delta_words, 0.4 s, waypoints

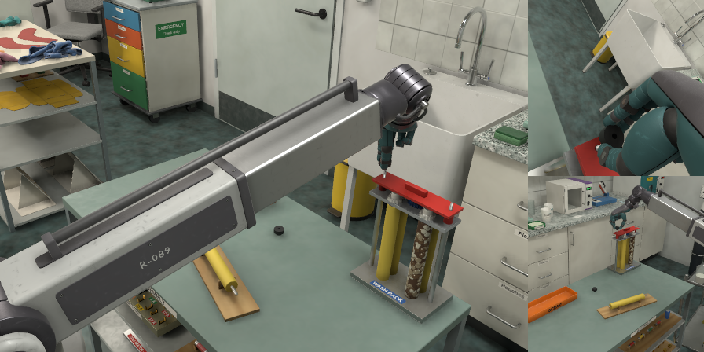R 268 522 1008, 0 100 0, 21 0 98, 19, tips 15 30 122, 24 63 123, 6 65 123, -8 28 65, -17 31 57. Base. Camera 818, 1 49 87, 100 -2 0

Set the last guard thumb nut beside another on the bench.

R left 71 down 92 away 81 tipaway 0 close 15t500515495i499493498m500491497r500500498l500500501 B500500500
